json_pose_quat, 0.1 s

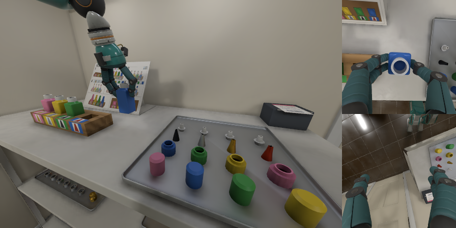R 398 -316 367, 0 0 -100, 0 100 0, 126, tips 0 -75 146, 12 74 147, -12 74 147. L 391 438 141, 30 8 -95, 31 -95 1, 39, tips 0 29 145, 12 -27 146, -12 -27 146. Base. Head 39 20. Camera 180 59 207, 73 59 -34, 63 -78 0
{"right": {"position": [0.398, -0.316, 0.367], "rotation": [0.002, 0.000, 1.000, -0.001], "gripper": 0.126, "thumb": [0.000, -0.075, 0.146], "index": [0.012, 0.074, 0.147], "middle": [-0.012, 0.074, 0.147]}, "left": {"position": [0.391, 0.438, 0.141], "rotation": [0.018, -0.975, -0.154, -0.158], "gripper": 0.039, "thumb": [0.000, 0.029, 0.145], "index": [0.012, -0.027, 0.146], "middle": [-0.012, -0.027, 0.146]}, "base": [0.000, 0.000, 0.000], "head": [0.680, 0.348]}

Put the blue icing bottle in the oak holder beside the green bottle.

{"right": {"position": [0.398, -0.317, 0.367]}, "left": {"position": [0.359, 0.479, 0.144], "rotation": [0.019, -0.975, -0.154, -0.157], "gripper": 0.024, "thumb": [0.000, 0.013, 0.140], "index": [0.012, -0.013, 0.143], "middle": [-0.012, -0.013, 0.143]}}
